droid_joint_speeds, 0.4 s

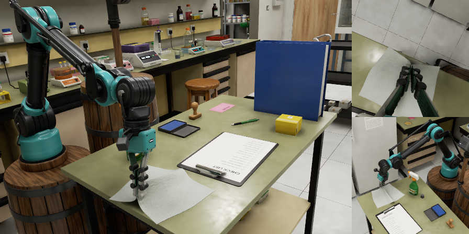R joints -88 31 114 -9 85 77, 271 673 48, 16 8 -98, 20 -98 -5, 3. Camera 696 1206 494, -69 -63 -35, -66 75 -6

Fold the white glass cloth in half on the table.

[-0.12, -0.28, -0.10, -0.37, -0.22, -0.22, 0.96]
